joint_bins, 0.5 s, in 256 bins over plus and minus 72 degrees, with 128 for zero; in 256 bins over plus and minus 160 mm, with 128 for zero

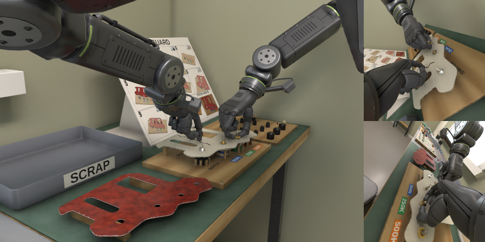R joints 89 38 -125 99 125 -24 -60, 448 -77 29, 0 5 -100, 1 100 5, 6, tips 14 26 90, 15 53 92, 5 36 61, -8 33 55, -18 33 49. L joints 73 43 -103 107 55 -32 9, 474 58 35, 14 0 -99, -38 92 -5, 0, tips 27 -66 80, 24 -92 102, 5 -33 54, -8 -32 50, -19 -32 46. Torso joints 791. Base. Camera -68 461 273, 78 -57 -26, -59 -81 1

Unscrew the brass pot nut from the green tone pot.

106 114 162 90 140 51 50 1 128 135 125 129 121 125 128 128 123 128 128 124 129 128 125 127 128 128 127 127 129 128 1 128 128 128 128 128 128 128 128 128 128 128 128 128 128 128 131 128 128 128
